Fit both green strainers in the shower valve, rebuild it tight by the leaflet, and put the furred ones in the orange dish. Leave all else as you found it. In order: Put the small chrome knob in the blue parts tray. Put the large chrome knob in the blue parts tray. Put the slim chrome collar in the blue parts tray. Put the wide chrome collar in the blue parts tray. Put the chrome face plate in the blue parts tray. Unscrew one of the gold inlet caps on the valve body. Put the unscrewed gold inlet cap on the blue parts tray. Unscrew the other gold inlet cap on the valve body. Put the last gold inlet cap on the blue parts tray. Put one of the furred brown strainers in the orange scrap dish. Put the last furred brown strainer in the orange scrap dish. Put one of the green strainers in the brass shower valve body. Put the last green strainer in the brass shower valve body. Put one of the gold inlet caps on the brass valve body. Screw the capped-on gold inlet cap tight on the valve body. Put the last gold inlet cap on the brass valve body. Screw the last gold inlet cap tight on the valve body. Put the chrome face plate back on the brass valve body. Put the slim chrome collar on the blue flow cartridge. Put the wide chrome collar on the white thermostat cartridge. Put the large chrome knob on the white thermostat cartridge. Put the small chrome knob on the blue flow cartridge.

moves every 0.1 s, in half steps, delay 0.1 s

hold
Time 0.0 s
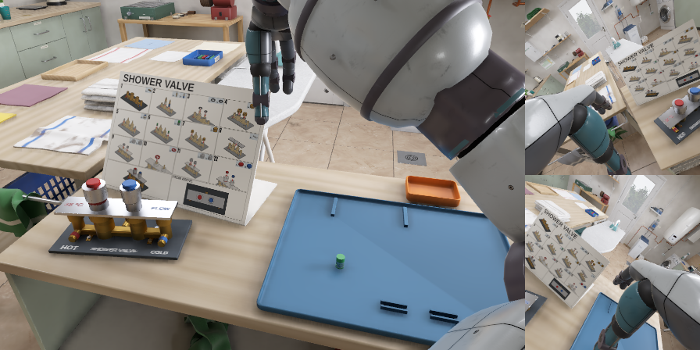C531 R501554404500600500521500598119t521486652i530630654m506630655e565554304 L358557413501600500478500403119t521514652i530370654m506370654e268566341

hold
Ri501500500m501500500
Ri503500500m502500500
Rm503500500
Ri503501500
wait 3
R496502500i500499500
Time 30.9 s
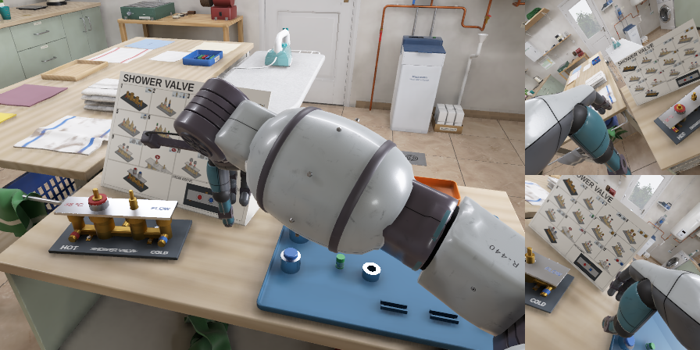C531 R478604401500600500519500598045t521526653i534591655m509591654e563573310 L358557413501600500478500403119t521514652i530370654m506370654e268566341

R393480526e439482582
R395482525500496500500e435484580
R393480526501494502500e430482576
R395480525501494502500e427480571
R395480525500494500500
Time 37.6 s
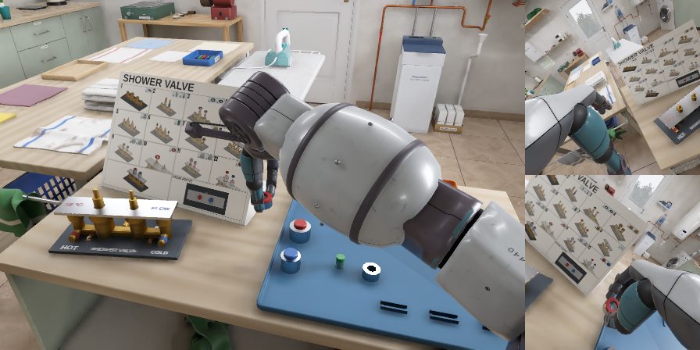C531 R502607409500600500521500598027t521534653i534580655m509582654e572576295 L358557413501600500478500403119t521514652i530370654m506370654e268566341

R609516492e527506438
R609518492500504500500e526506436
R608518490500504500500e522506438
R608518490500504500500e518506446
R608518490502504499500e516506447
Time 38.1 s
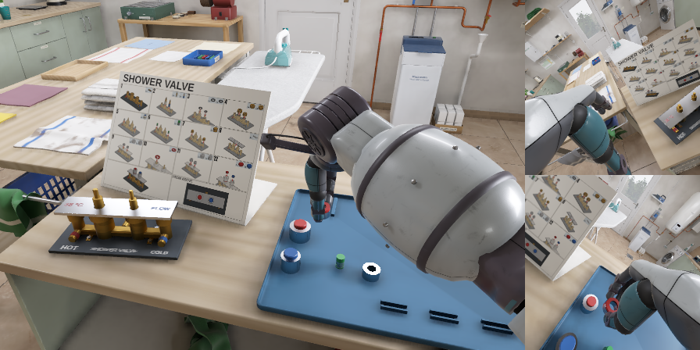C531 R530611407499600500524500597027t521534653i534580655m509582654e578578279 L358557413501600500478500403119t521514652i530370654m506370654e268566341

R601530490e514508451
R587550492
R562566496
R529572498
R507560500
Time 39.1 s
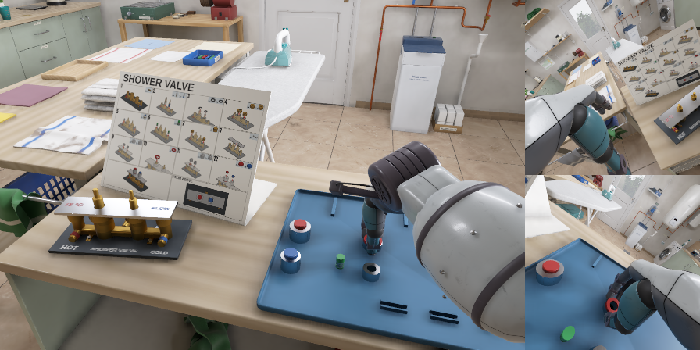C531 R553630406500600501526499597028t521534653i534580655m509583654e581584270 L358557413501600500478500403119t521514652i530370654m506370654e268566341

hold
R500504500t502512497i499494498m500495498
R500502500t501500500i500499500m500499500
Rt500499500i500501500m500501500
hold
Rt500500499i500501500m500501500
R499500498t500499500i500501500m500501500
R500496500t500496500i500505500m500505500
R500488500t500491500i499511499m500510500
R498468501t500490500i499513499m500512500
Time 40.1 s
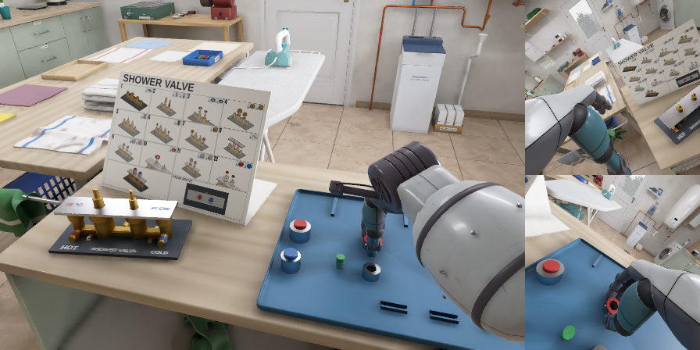C531 R553629406500600501526499597040t521528653i534587655m509589654e581584270 L358557413501600500478500403119t521514652i530370654m506370654e268566341

R491448501t500489500i500512500m500511500e500480504
R466436503t500491500i500509500m500509500
R435436506m500505500
R407450510498496501500t501497500m500502500
R394470509e486490549
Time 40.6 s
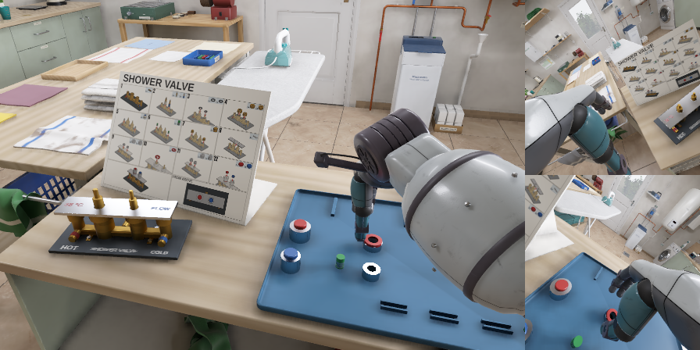C531 R538614407499600501524500597066t521515653i533601654m509602654e580580275 L358557413501600500478500403119t521514652i530370654m506370654e268566341

R388480510499496498500e484490553
R388480510499496498500e482490557
R387482508498494501500e478494562
R388480510e476494563
R388478510500496500500e473490565
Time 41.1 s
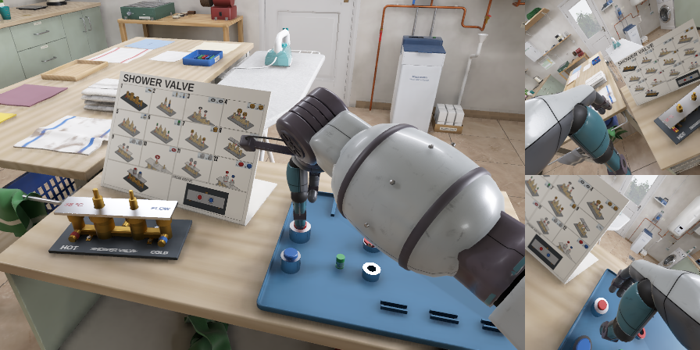C531 R511609408500600500521500598066t521515653i533601654m509602654e574577291 L358557413501600500478500403119t521514652i530370654m506370654e268566341

R388480510500494500500e468486568
R388480510500494500500
R388480507
R387480508500496500500
R388480510500494500500e449484576
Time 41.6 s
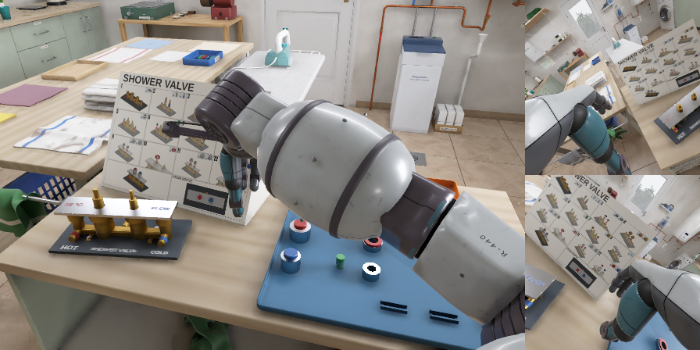C531 R482604410500600501517499598066t521515653i533601654m509602654e564575310 L358557413501600500478500403119t521514652i530370654m506370654e268566341

R388480510500494500500e447476572
R389478509500496500500
R388478510500496500500
R388482510500496500500e430486573
R387484508500494500500e429478567
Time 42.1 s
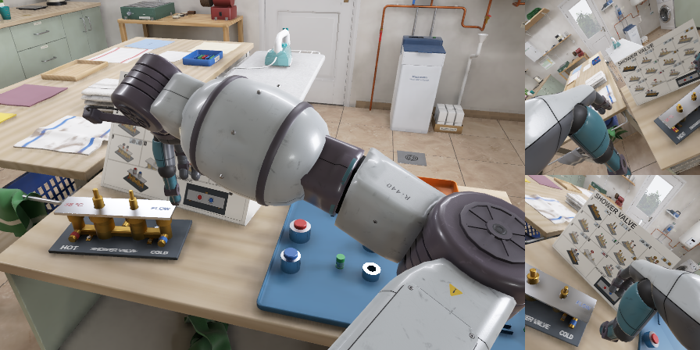C531 R452599412500600500513500599066t521515653i533601654m509602654e547570329 L358557413501600500478500403119t521514652i530370654m506370654e268566341

R388486507e427480564
R394488509501496502500e428486558
R403496508500496500500e431490551
R422496507500496500500e442490539
R443498503e460492526
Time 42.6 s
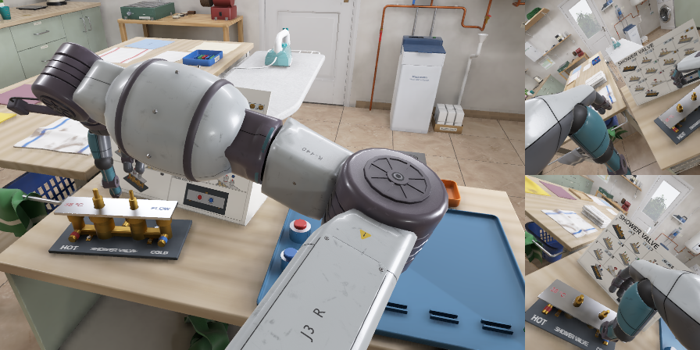C531 R426596414500600500509500600066t522515653i533601654m509602654e529566343 L358557413501600500478500403119t521514652i530370654m506370654e268566341

R472500501e480500513
hold
hold
hold
R500526500
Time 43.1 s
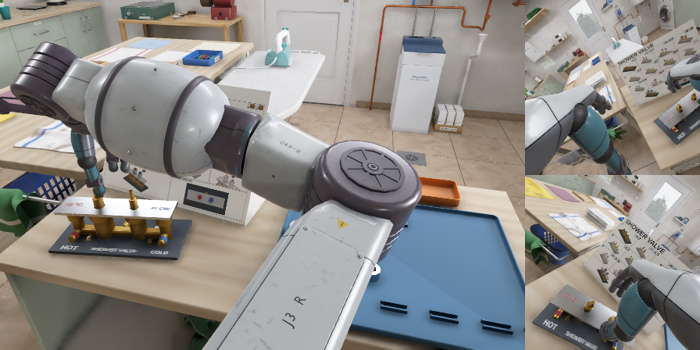C531 R423596414500600500509500600066t522515653i533601654m509602654e526566345 L359557413501600500478500403119t521514652i530370654m506370654e268566341

R500554500
R500574500e506536498
R500572500e508536497
R500558500e508532497
R499538498e502522499
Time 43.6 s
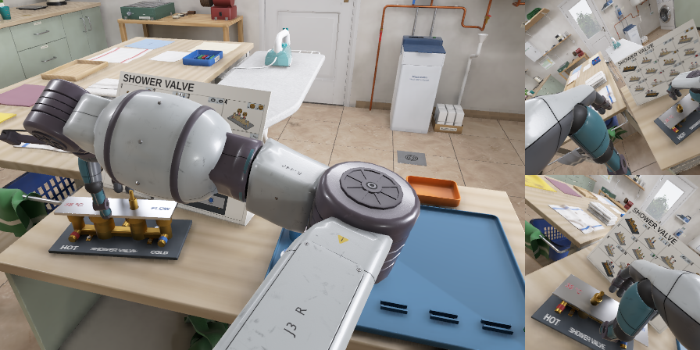C531 R423612414500600500509500600066t522515653i533601654m509602654e527574345 L358557413501600500478500403119t521514652i530370654m506370654e268566341

R500516500e503508498
hold
R500502500
hold
Rt500503500i500498500m500499500
Rt500506500i500495500m500496500
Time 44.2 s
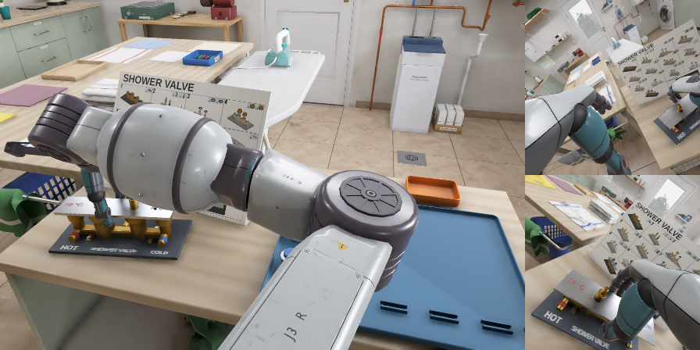C531 R422614414500600500509500600066t522515653i533601654m509602654e527575345 L358557413501600500478500403119t521514652i530370654m506370654e268566341

hold
Rt500504500i500495500m500495500
Rt500503500i500500501m500496500
Rt500498500i500501500m500496500
Rt500504500i500497500m500499500
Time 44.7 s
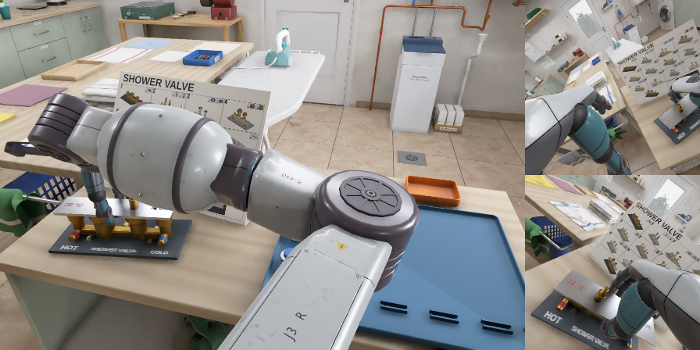C531 R422614414500600500509500600057t522519653i533597655m509596654e527575345 L358557413501600500478500403119t521514652i530370654m506370654e268566341

Rt501516498i499491499m500494499
Rt502528495i499486498m500488497
Rt502530493i499486497m500486496
Rt502531493i499483497m500484496
R500494500
R500486500
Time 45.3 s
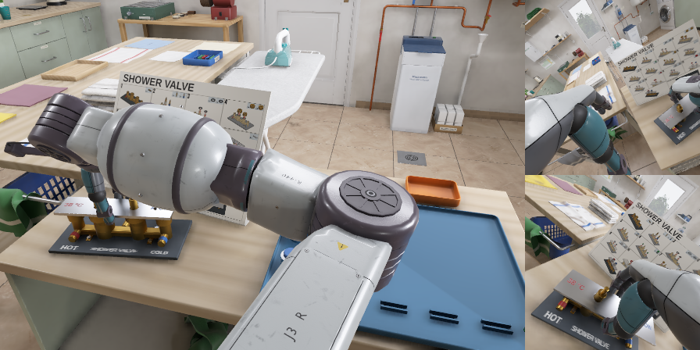C531 R422614414500600500509500600052t522522653i534594654m509595654e527575345 L358557413501600500478500403119t521514652i530370654m506370654e268566341

R500474500m499485496
R500466500
R499456498
R499452498e496470500
R500452500e496468500
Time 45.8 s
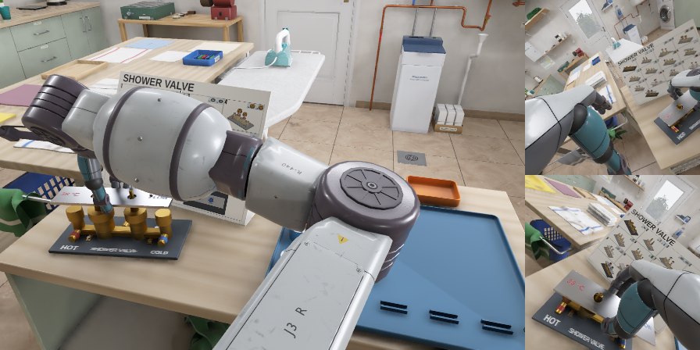C531 R422605414500600500509500600052t521522653i534594654m509595654e527570345 L358557413501600500478500403119t521514652i530370654m506370654e268566341

R500456500e496472500
R500472500
hold
hold
hold
R522492500
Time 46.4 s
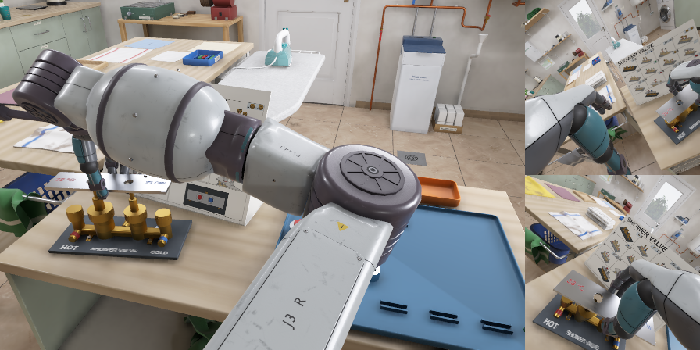C531 R423599414500600500509500600052t521522653i534594654m509595654e526567345 L358557413501600500478500403119t521514652i530370654m506370654e268566341

R545486500
R578488500
R599498498e570510450
R612502500e578510440
R612500500e575506435
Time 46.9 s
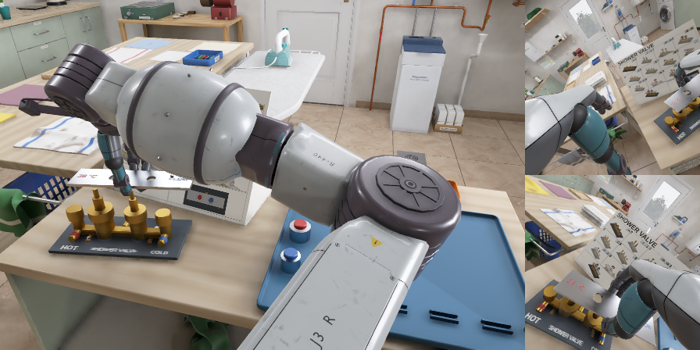C531 R443598414500600500509500600052t521522653i534594654m509595654e541568335 L359557413501600500478500403119t521514652i530370654m506370654e268566341

R610498501t504531492e571506433
R609498499
R608506498
R610504501
R610512501500502500500e552514436
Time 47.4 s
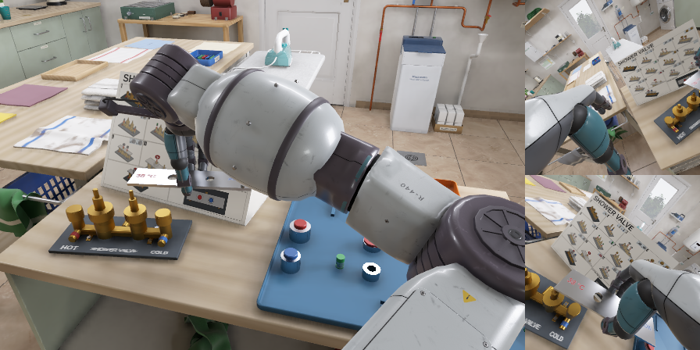C531 R468598415500600500509500600052t523523653i534595654m509595654e557572318 L358557413501600500478500403119t521514652i530370654m506370654e268566341

R609516499500506500500e547510437
R606520499500508500500e544514436
R606522499500508500500e538514440
R606528499500508500500e534516442
R607526500500508500500e533514441
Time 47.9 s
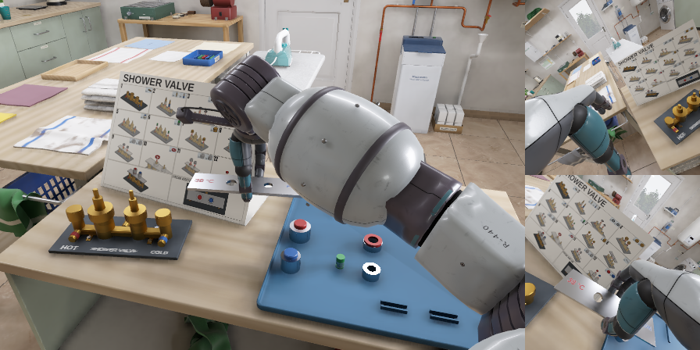C531 R497603415500600500514500599052t523523653i534595654m509595654e568575302 L358557413501600500478500403119t521514652i530370654m506370654e268566341

R607526500500508500500e528512447
R607524500500508500500e524510449
R606524506502508499500e520510457
R606524513502508499500e515508464
R604524521499508498500t502530493
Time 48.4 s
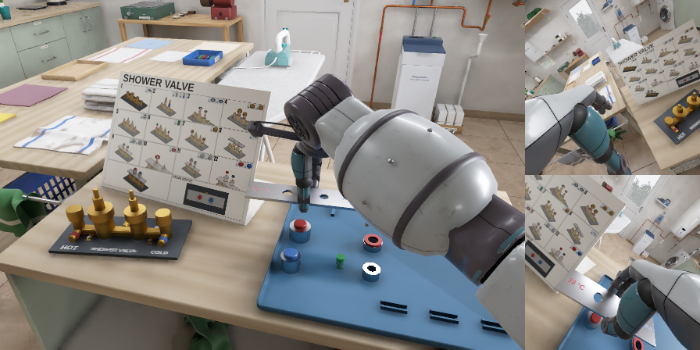C531 R527610417499600500522500598052t523523653i534595654m509595654e574578290 L358557413501600500478500403119t521514652i530370654m506370654e268566341

R603520531499508498500
R598518542502508499500
R592520548502506499500
R581536548e491508520
R565556542e492514517
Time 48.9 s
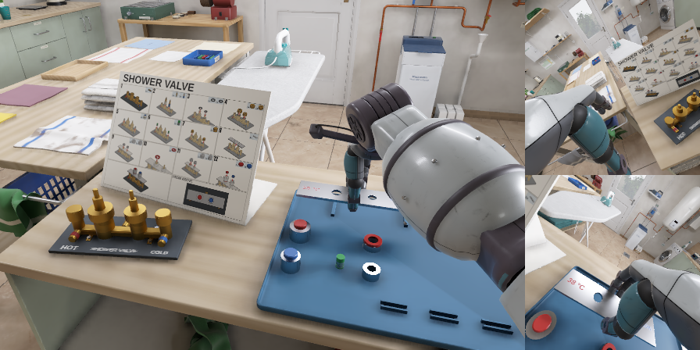C531 R550615427499600500527501596052t523523653i534595654m509595654e573581292 L358557413501600500478500403119t521514652i530370654m506370654e268566341

R538568526e495522508
R515566509e499524498
R501548502
R497526499
R497510499
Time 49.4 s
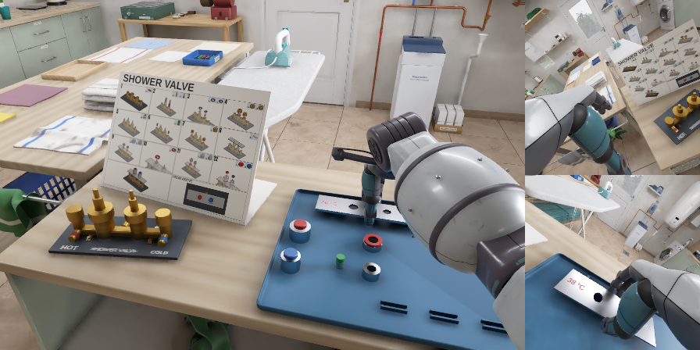C531 R557630431500600500527500596052t522523653i534595654m509595654e573585293 L358557413501600500478500403119t521514652i530370654m506370654e268566341

hold
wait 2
R500504500t501516497i499492499m500492498
R500502500t499500500i500499500m500499500
Rt500499500i500501500m500501500
hold
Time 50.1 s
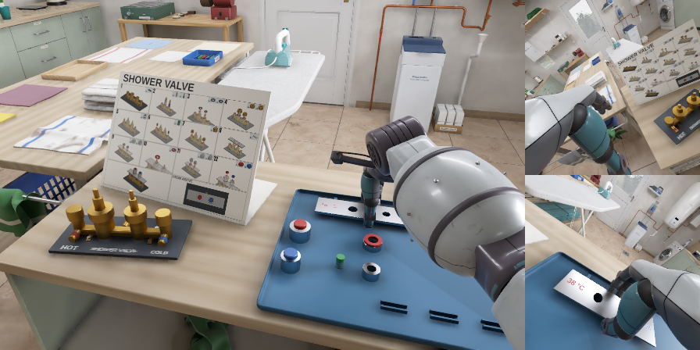C531 R557630431500600500527500596055t522521653i534595655m509596654e573585293 L358557413501600500478500403119t521514652i530370654m506370654e268566341

Rt501500500i500501500m500501500
R500500500t500499500i500501500m500501500
R500496500t500495500i500505500m500505500
R498490501t499493500i500506500m500506500
R497470499t499495500m500504500
R492448498t500498500i499500500m499500500
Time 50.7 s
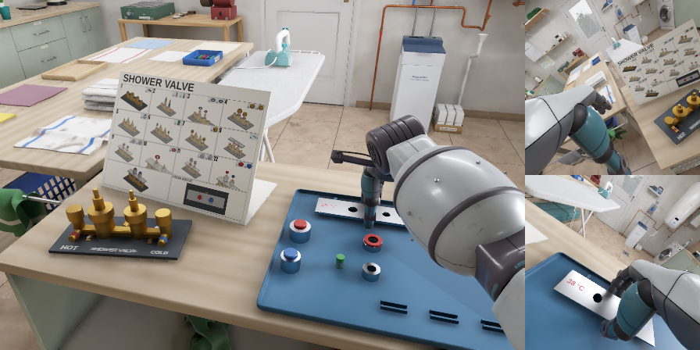C531 R557629431500600500527500596066t522516653i534601655m509602654e573585293 L358557413501600500478500403119t521514652i530370654m506370654e268566341

R471430495500504500500t500501500i500498500m500498500
R442426492500506500500i500498500e498468511
R417442489500512500500e493472519
R403462486498520501500e489482524
R393478485498524501500e484488531
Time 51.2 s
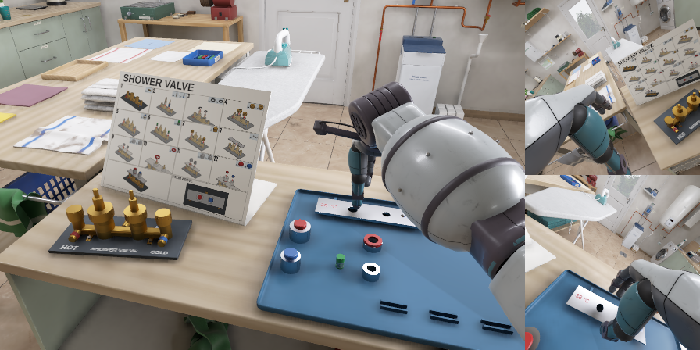C531 R541612429500600501536499593064t522516653i534600655m509601654e572579296 L358557413501600500478500403119t521514652i530370654m506370654e268566341

R390484485498524501500e480490539
R390484485499524498500e475488547
R390484485499524498500e471486552
R390486485497524499500e466488558
R390484485498524501500e461486561
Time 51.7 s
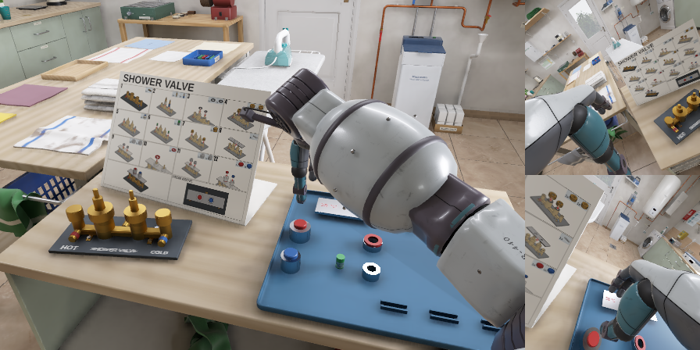C531 R514608424500600501555499583064t522516653i534600655m509601654e565576307 L358557413501600499478500403119t521514652i530370654m506370654e268566341

R390484485498524501500e456484564
R392484484497524499500
R390484485497524499500
R390484485497524499500e437468572
R390484485497524499500e437430562
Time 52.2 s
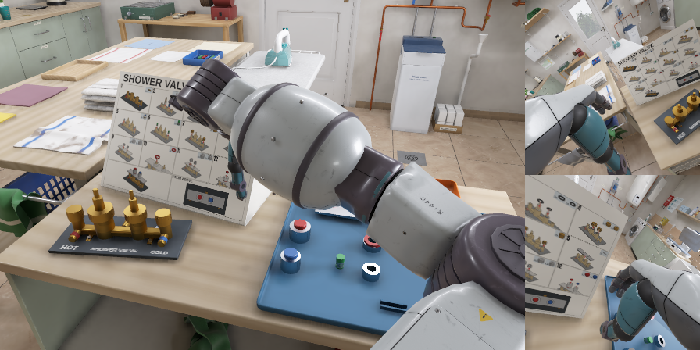C531 R488604419499600501571500571064t522516653i534600655m509601654e552571324 L358557413501600499478500403119t521514652i530370654m506370654e268566341

R390482485498524501500e431404556
R390480485498524501500e425398553
R392482484498524501500e413396549
R398482485499522498500e409392539
R408484486500520500500e410398529
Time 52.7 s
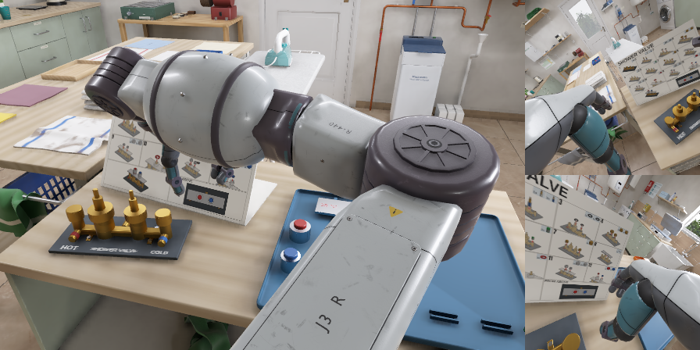C531 R460600415499600501584500553064t522516653i534600655m509601654e531545337 L358557413501600499478500403119t521514652i530370654m506370654e268566341

R427486490498516501500e424416518
R450488492498512501500e448456515
R473494496e473486510
hold
hold
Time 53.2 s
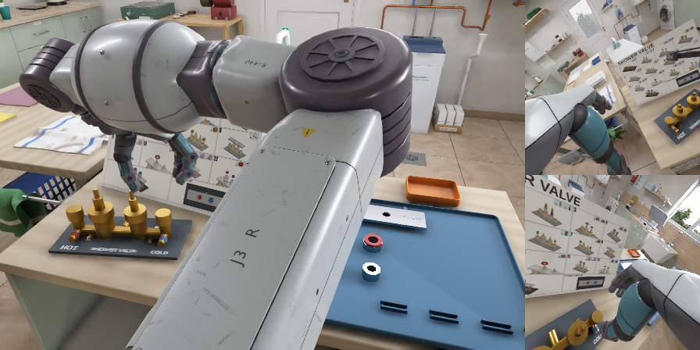C531 R446597412500600500590500544064t522516653i534600655m509601654e519534340 L358557413501600500478500403119t521514652i530370654m506370654e268566341

R502500499500500500500
R500502500t500502500i500498500m500498500
R498520501t500505500i500495500m500495500
R498540501t500508500i500492500m500492500
R498562501t500510500i500490500m500490500e502528511
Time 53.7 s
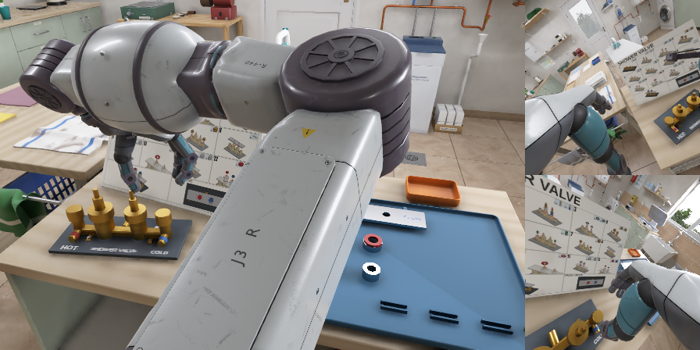C531 R446601412500600500590500544055t522520653i534596655m509596654e519536341 L358557413501600500478500403119t521514652i530370654m506370654e268566341

R498572501t500510500i500489500m500489500e497512507
R499572498t500509500i500495500m500495500e491496504
R499558498t500502500i500495500m500495500e492502505
R499540498t500502500e499512506
R500528500e500512504
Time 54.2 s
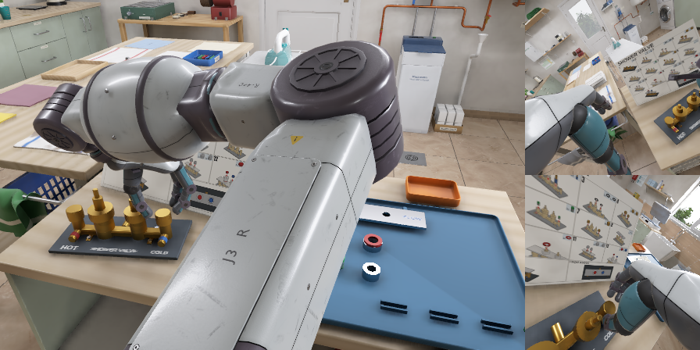C531 R446616412500600500590500544035t522530653i534585655m509586654e518539343 L358557413501600500478500403119t521514652i530370654m506370654e268566341

R501512502t500509498i499495499m500495498
Rt500502500i500501500m499500500
Ri500501500m500501500
Rt500498501
Rt500500501i500499500m500499500
Rt500504500i500496500m500496500
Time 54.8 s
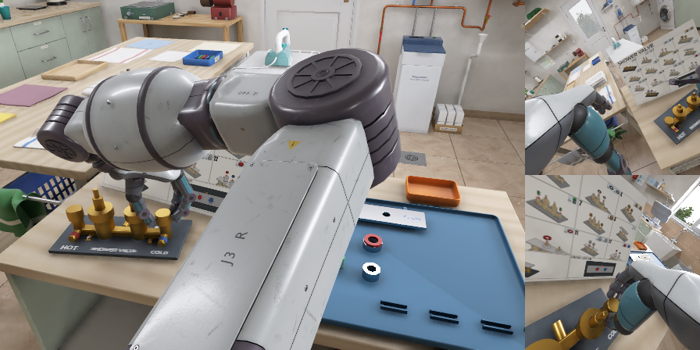C531 R446619412500600500590500544031t522532653i534584654m509584654e518539343 L358557413501600500478500403119t521514652i530370654m506370654e268566341

R500500500500498500500t500506500
R500500500500496500500t500506499i500495500m500496500
R500500500500492500500t500507498i500497499m500498499
R500500500500480500500t502521493i499490497m499491496
R500500500500464500500t503535486i498484494m499485493
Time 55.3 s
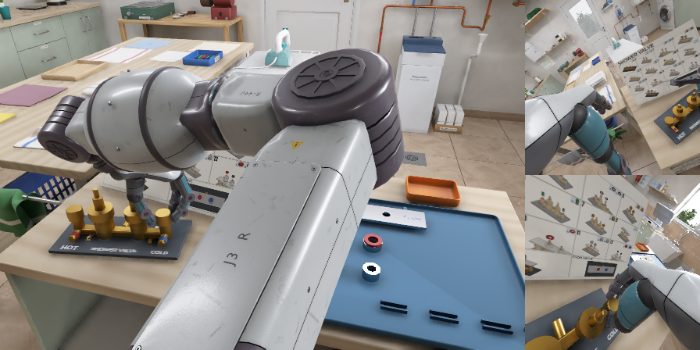C531 R445619412500600500584500553022t522537653i534579654m508580654e519539342 L358557413501600500478500403119t521514652i530370654m506370654e268566341

R500500500500438500500t504539484i497482494m499483493e552496467
R503500501501416502500i497482494m499483493
R503498501501404502500e588510441
R503500501501400502500
R503500501501402502500e583528440
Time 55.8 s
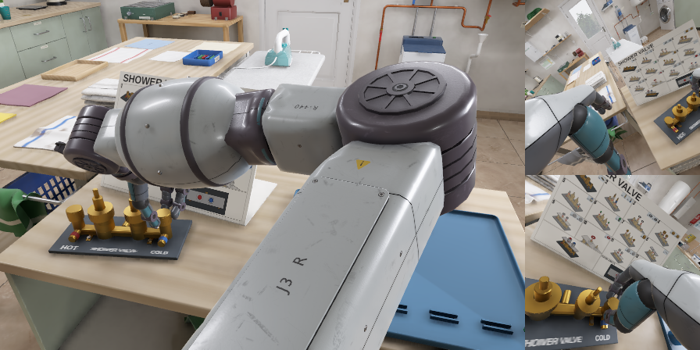C531 R446619412501600500522500597020t523538653i534579654m507579653e537541331 L358557412501600500478500403119t521514652i530370654m506370654e268566341

R503500501499406503500
R501500502499412503500e556512450
R501500502500420504500
R501500502502434503500t501537485m501484493e529514474
R501500502501462502500
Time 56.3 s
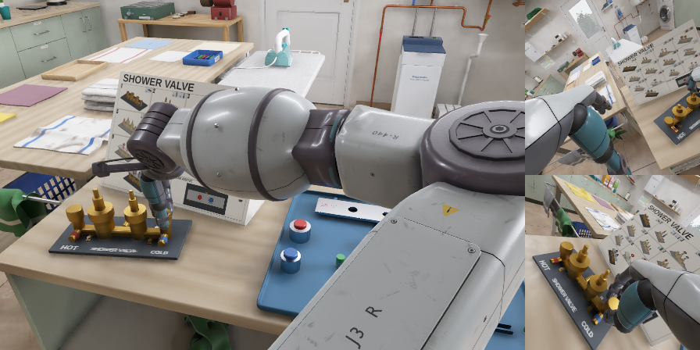C531 R446619412501600500458500591021t523538653i534579654m508579653e550546321 L358557413501600500478500403119t521514652i530370654m506370654e268566341

R499500503
hold
hold
Rt500525492i498488497m499489496
R499500503498502501500t500506498i500497499m500497499
R499500503500504500500t500499500i500501500m500501500
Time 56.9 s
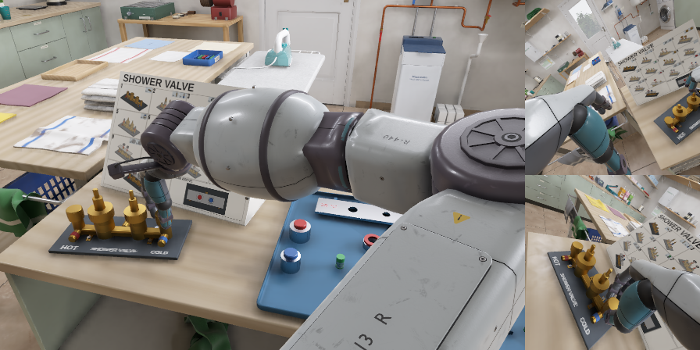C531 R446619412500600500454500589022t523537653i534579654m508579654e550546321 L358557413501600500478500403119t521514652i530370654m506370654e268566341

R499500503500506500500
R498500501500514500500t500501500i500501500m500501500
R498500501500526500500t500501500i500501500m500501500
R498502501500550500500t500500499i500503500m500503500e483498518
R497502499500572500500m500502500
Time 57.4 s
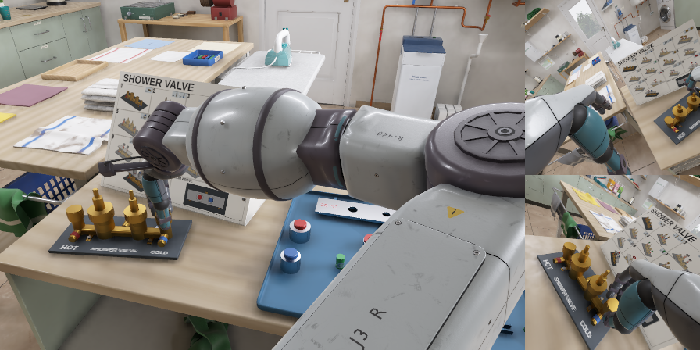C531 R446619412500600500473500596028t523534653i534582654m509581654e548545322 L359557413501600500478500403119t521514652i530370654m506370654e268566341

R497500499500588500500m500501500e450478541
R497498499499596498500i500499500m500499500e429466553
R498498501501600497500e416464558
R497500502501602497500
R498500501500602496500e402486565
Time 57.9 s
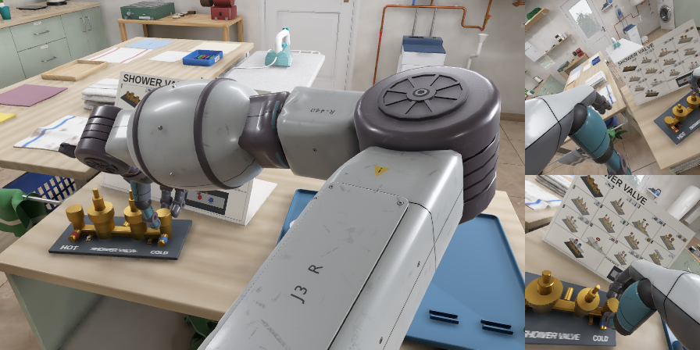C531 R446619412498600500563501578028t523533652i534582654m509582654e532540335 L358557413501600500478500403119t521514652i530370654m506370654e268566341

R498500501498602497500e401490561
R497498499500578496500
R497500499500538496500
hold
hold
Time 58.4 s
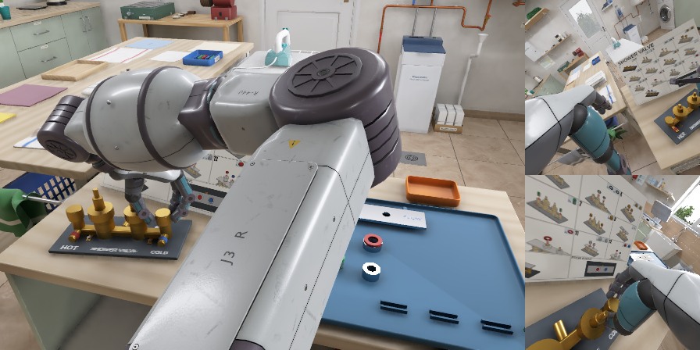C531 R446619412500600501590500544028t523534652i534582654m509582654e518539343 L358557413501600500478500403119t521514652i530370654m506370654e268566341

Rt499499501m500501501
R500500500t498501501i500497501m500498501
R502500499498498501500t498503500i500496500m500496500
R502500499498496501500t499505500i499495500m500495500
R502500499500492500500t500501500i499499499m500500499
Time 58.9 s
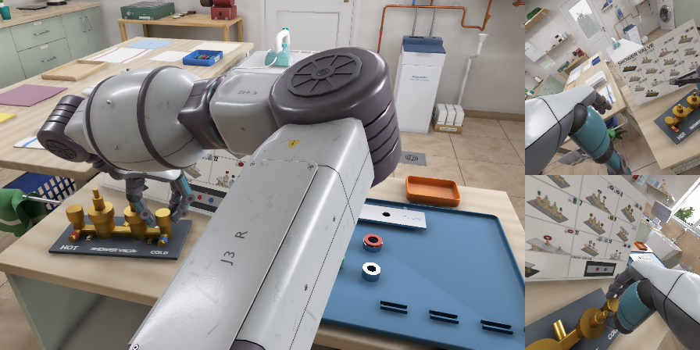C531 R446619412500600500589500545025t522534653i534579655m509580655e518539343 L358557413501600500478500403119t521514652i530370654m506370654e268566341

R500500500500480500500t501510498i499494499m500496498
R500500500500464500500t502521494i498489497m500491496
R502500499500438500500t502529490i498485495m499487495e549498469
R502500499500416500500
R502498499501404502500t502528490i498485495m499487495e588510441
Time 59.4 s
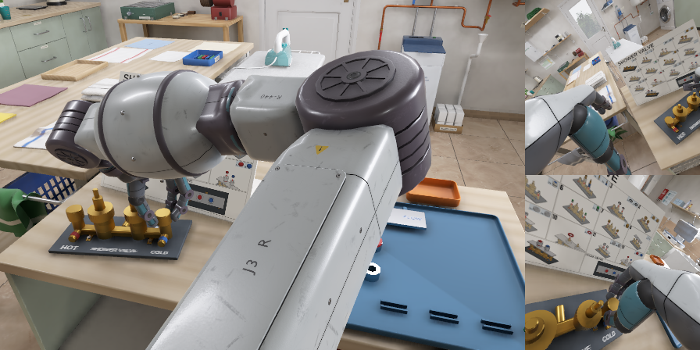C531 R446619412501600499555500583021t522537653i534578654m508578654e528539337 L358557413501600500478500403119t521514652i530370654m506370654e268566341

R502498499501402502500
R503500501501402502500e584526439
R503500501499404503500
R503500501500412504500e558514449
R503500501500422504500
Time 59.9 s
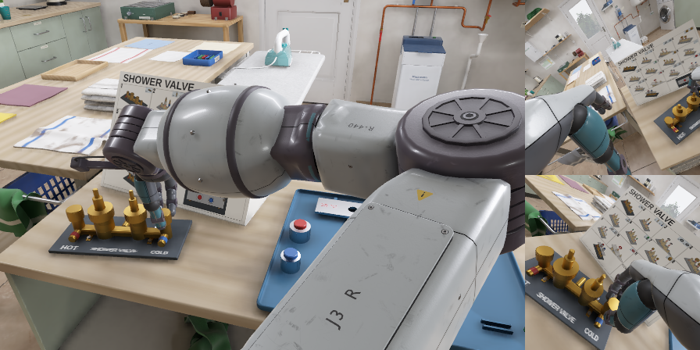C531 R446619412501600500481500598021t522537653i534578654m508578654e546544324 L358557413501600500478500403119t521514652i530370654m506370654e268566341

R501498502499436503500e528518477
R502500503499462503500
hold
hold
Rt500527490
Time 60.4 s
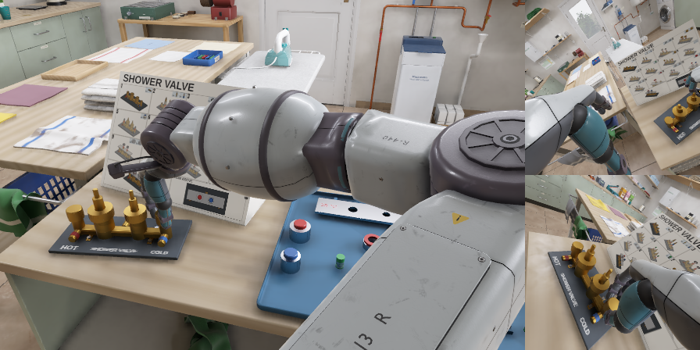C531 R446619412500600500453500588021t523537653i534578655m508578654e550547321 L358557413501600500478500403119t521514652i530370654m506370654e268566341

Rt500518495i499490497m500492497
R501498502500502500500t500504499i500498499m500498499
Rt500499500i500501500m500501500
R500500500500504500500
R500500500500508500500i499501500m500501500
R500500500500516500500t500500499m500501500e494486502
R500500500500532500500t500498500i500503500m500502500e490488506
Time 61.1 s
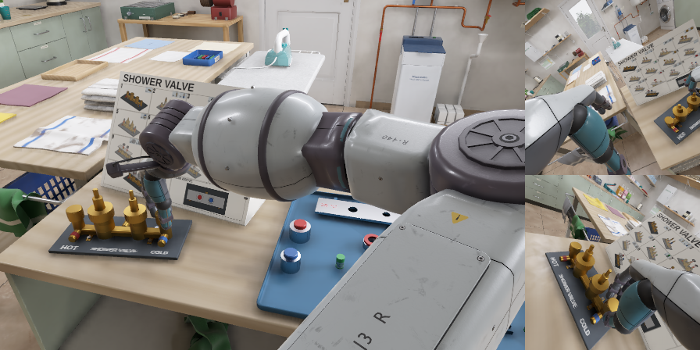C531 R446619412500600500457500590026t523534653i534580655m508580654e550545321 L358557413501600500478500403119t521514652i530370654m506370654e268566341

R499500498500556500500
R497500499500574500500
R497500499500588500500
R497500499499598498500t499500500m500501500e429472555
R497500499499602498500m501501500
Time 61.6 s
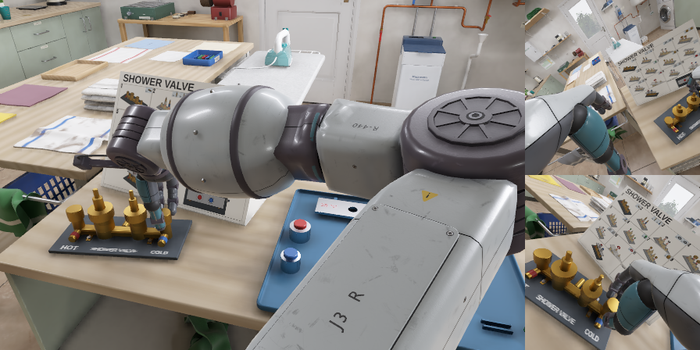C531 R446619412498600500516501599030t523532653i534583655m508582654e540542329 L358557413501600500478500403119t521514652i530370654m506370654e268566341

R497498502500602496500m501501500e403472564
R498500501500602496500m501501500
R497500499500600496500e406492558
R499502498498568497500
R497500499498530497500
